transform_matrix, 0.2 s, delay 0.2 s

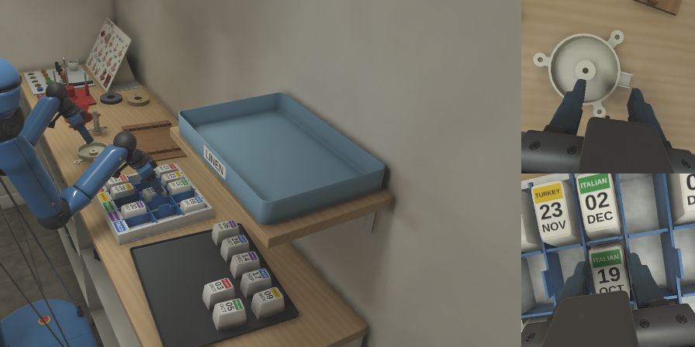R 531 -57 82, 43 0 -90, 0 -100 0, 51. L 397 350 111, 39 0 -92, 0 -100 0, 55. Base. Camera 21 -1544 1141, 45 71 -54, 86 -51 6
right matrix: 0.900 0.001 0.435 0.531 0.001 -1.000 0.002 -0.057 0.435 -0.001 -0.900 0.082; gripper: 0.051
left matrix: 0.921 0.000 0.390 0.397 0.000 -1.000 -0.001 0.350 0.390 0.001 -0.921 0.111; gripper: 0.055
base: 0.000 0.000 0.000

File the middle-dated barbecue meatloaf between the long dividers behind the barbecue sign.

right matrix: 0.886 -0.024 0.463 0.559 -0.020 -1.000 -0.014 -0.115 0.463 0.004 -0.886 0.107; gripper: 0.057
left matrix: 0.921 0.000 0.389 0.398 0.000 -1.000 -0.001 0.350 0.389 0.001 -0.921 0.111
